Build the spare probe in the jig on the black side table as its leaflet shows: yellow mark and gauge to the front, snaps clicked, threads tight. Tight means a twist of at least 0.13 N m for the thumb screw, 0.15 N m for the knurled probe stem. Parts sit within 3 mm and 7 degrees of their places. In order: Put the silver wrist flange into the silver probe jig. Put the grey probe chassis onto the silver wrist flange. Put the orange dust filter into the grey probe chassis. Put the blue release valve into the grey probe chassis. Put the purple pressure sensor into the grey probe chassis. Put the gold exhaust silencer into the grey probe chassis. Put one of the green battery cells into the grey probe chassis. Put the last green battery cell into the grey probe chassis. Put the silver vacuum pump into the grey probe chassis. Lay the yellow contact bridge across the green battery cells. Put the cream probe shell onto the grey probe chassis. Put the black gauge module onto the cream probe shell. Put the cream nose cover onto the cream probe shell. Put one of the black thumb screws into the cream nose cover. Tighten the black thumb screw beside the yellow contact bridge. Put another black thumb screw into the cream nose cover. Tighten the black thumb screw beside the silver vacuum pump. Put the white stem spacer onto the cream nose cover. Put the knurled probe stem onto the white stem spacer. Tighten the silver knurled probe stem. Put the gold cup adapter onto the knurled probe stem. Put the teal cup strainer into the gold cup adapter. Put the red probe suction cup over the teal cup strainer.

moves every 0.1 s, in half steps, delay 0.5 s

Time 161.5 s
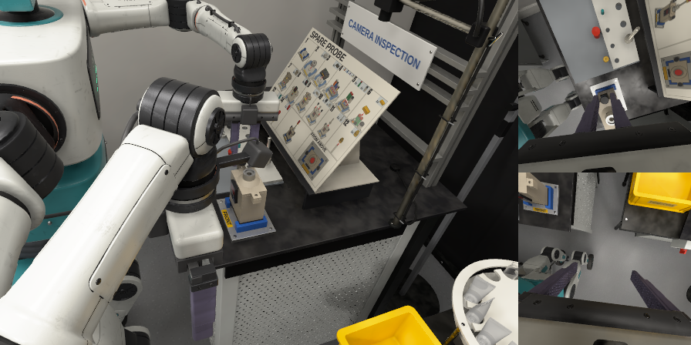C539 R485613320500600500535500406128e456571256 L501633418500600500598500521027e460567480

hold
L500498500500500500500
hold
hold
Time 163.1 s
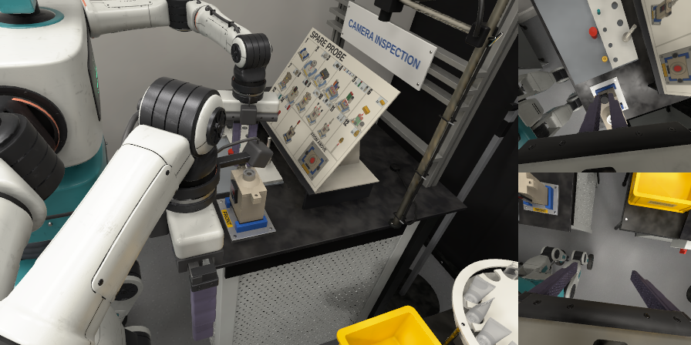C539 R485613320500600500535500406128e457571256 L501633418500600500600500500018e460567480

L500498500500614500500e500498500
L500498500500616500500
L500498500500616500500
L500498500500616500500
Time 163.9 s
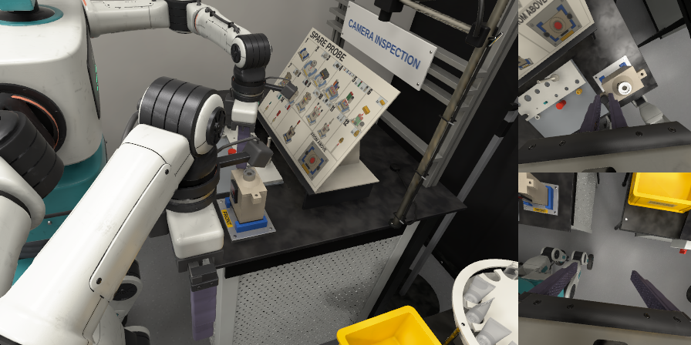C539 R485613320500600500535500406128e456571256 L501633418500600500480500402018e460568480

L500498500500614500500
L500498500500616500500
L500498500500616500500e500498500
L500498500500616500500
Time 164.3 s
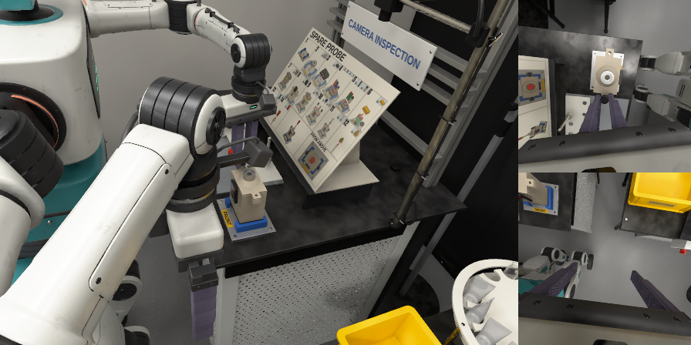C539 R485613320500600500535500406128e456571256 L501633418500600500412500453018e460569480

L500498500500616500500
L500498500500614500500e498498501
L500498500500614500500
L500498500500616500500
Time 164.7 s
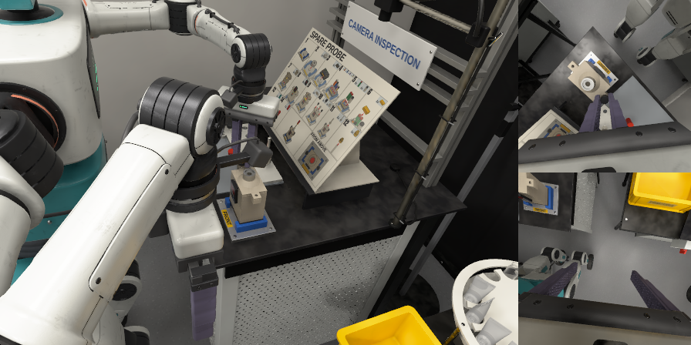C539 R485613320500600500535500406128e456570256 L501633418500600500408500539018e460570480

L500498500500616500500
L500498500500616500500e500496500
L500498500500608500510
L500498500500566500508
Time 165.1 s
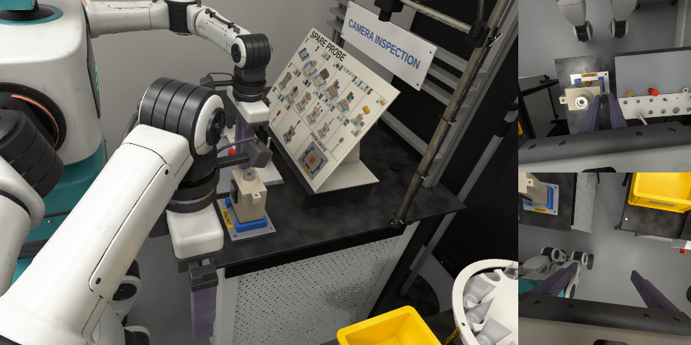C539 R485613320500600500535500406128e456570256 L502633418500600500471500596018e460569480

L500498500500522500500
hold
L500500500500492500500
L500500500500450500500
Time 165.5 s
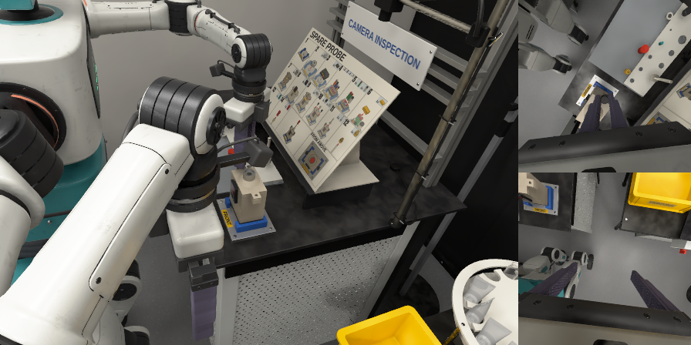C539 R485613320500600500535500406128e456570256 L502633418500600500547500588018e460570480

L498500501500406500500e498496501
L498500501500388500500
L500500500500386500500
L500500500500384500500e500500500
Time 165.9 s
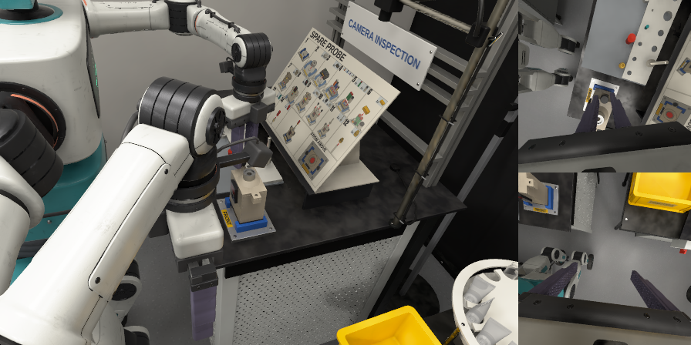C539 R485613320500600500535500406128e456570256 L502633418500600500570500571026e460570480

L500500500500384500500
L500500500500384500500e500496500
L500502500500384500500
L500500500500384500500
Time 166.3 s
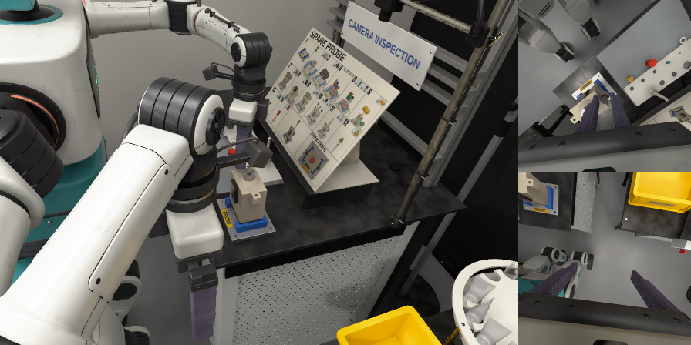C539 R485613320500600500535500406128e456571256 L501633418500600500508500600026e460569480

L499500498500386500500e501496497
L500500500500386500500
L500498500500384500500
L500498500500384500500e500498500
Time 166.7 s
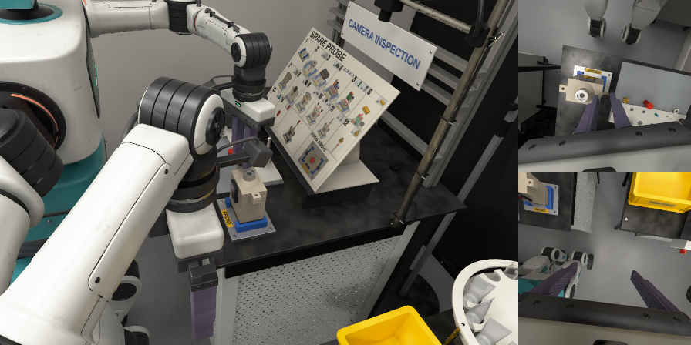C539 R485613320500600500535500406128e456570256 L502633418500600500428500569026e460569480

L500500500500384500500
L500500500500384500500e500498500
L500500500498386501500
L500500500498386501500e500498500
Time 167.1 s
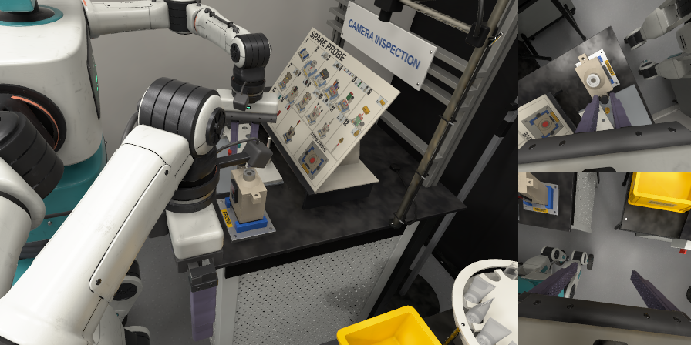C539 R485613320500600500535500406128e456571256 L501633418500600500401500488026e460569480

L498502501500384500500
L500500500500384500500e500496500
L500500500500384500500
L500500500500384500500e498494501
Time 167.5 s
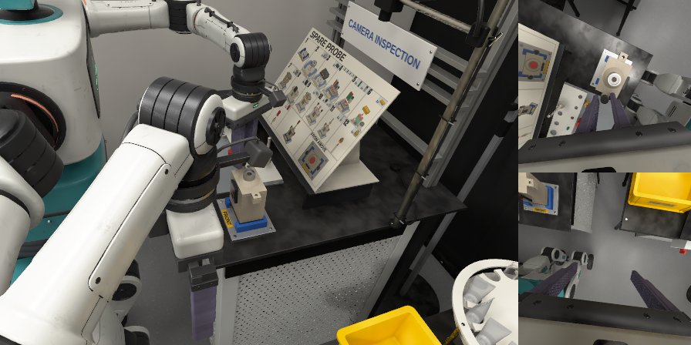C539 R485613320500600500535500406128e456570256 L501633418501600500446501416026e460569480

L499500498498386501500
L500498500500386500500
L500498500500384500500
L500502500500384500500e498496504
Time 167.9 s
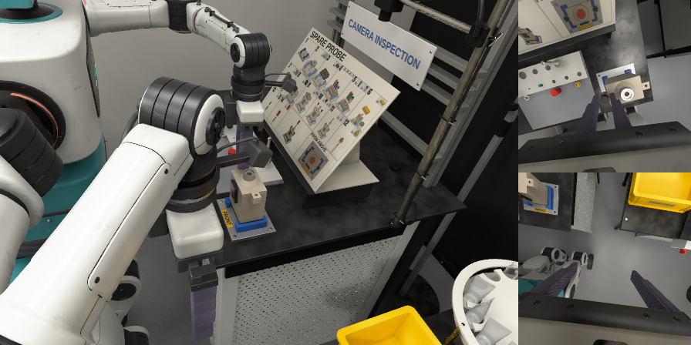C539 R485613320500600500535500406128e456570256 L501633418500600500532500405026e460568480

L500502500500392500486
L500500500499434498500
L500500500499478498500
hold
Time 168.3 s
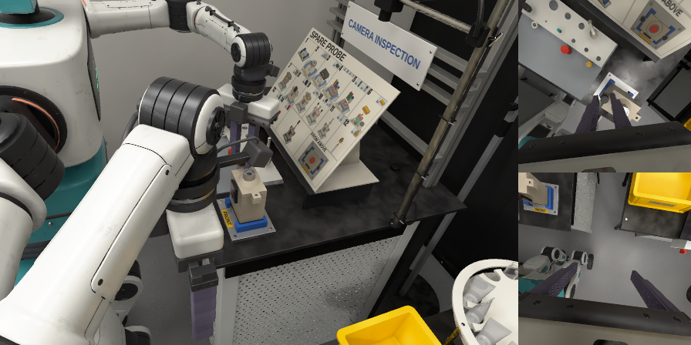C539 R485613320500600500535500406128e457571256 L501632418500600501593500464026e460568480

hold
L500498500500500500493
hold
hold
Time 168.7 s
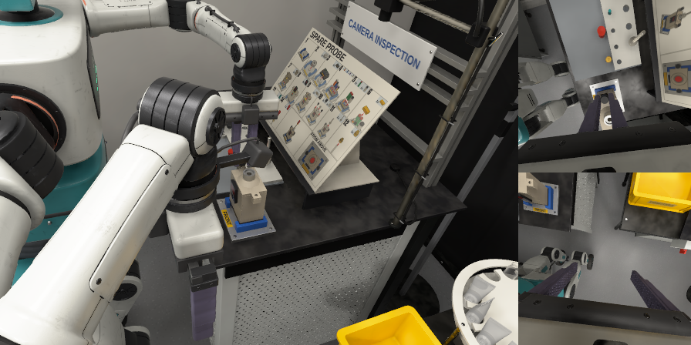C539 R485613320500600500535500406128e456571256 L501633418500600500597500526019e460567480

L500500500500550500500
L500500500500600500500
L500500500500614500500e500500500
L500500500500614500500
L500500500500616500500
L500500500500616500500e500500500
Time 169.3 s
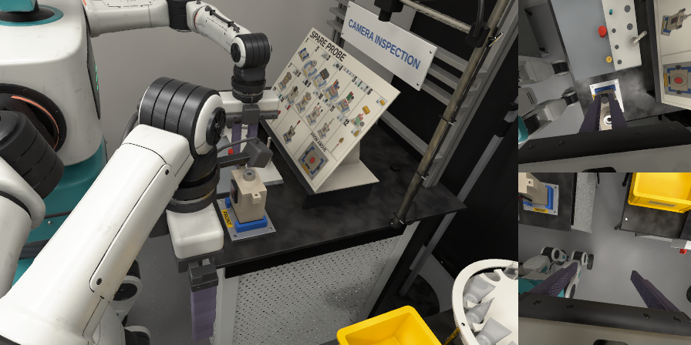C539 R485613320500600500535500406128e456571256 L501633418500600500598500521019e460567480

L500500500500616500500
L500500500500616500500
L500500500500616500500
L500500500500616500500e500498500
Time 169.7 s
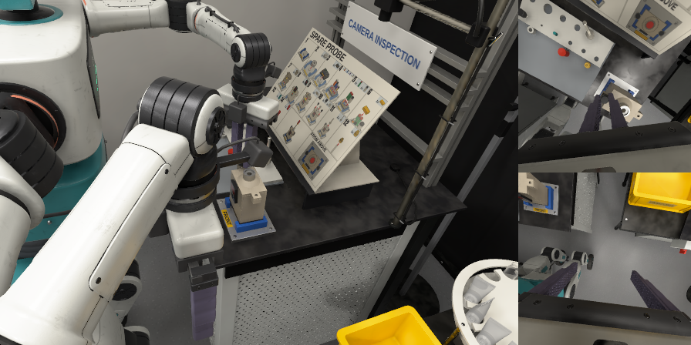C539 R485613320500600500535500406128e456570256 L501633418500600500579500439019e460568480

L500500500500616500500
L500500500500616500500
L500500500500616500500
L500500500500614500500e501496497
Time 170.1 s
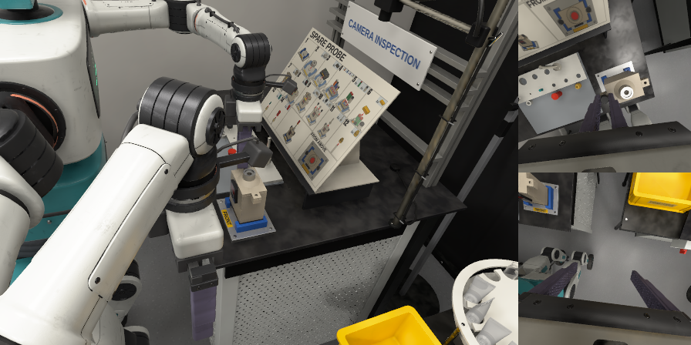C539 R485613320500600500535500406128e456570256 L501633418500600500502500400019e460569480

L500500500500614500500
L499500498500616500500
L500500500500616500500
L500500500500616500500e500500500
